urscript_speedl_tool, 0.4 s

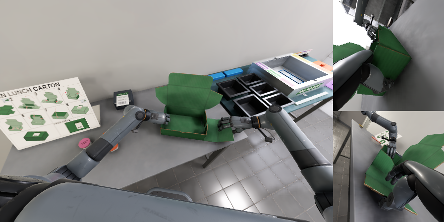R 338 616 341, -38 92 9, -90 -39 22, 50, tips 17 13 124, 27 80 125, 6 80 125, -16 80 121. L -19 627 406, 26 87 41, -96 20 18, 6, tips 16 -37 122, 24 -58 124, 6 -60 124, -14 -61 121. Base. Head 8 52. Camera 1447, 0 79 62, 100 0 0

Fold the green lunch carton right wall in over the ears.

speedl(in_tool([0.007, 0.117, -0.017, -0.29, 0.00, 0.00]), a=5) # right
rq_move(121) # right
set_thumb([-0.002, -0.001, 0.000]) # right
set_index([0.000, 0.000, 0.000]) # right
set_middle([0.000, 0.000, 0.000]) # right
set_ring([0.000, 0.000, 0.000]) # right
speedl(in_tool([0.000, 0.000, 0.000, 0.00, 0.00, 0.00]), a=5) # left
rq_move(255) # left
set_thumb([0.000, 0.000, 0.000]) # left
set_index([0.000, 0.000, 0.000]) # left
set_middle([0.000, 0.000, 0.000]) # left
set_ring([0.000, 0.000, 0.000]) # left
set_base([0.000, 0.000, 0.000])
set_head([0.00, 0.00])
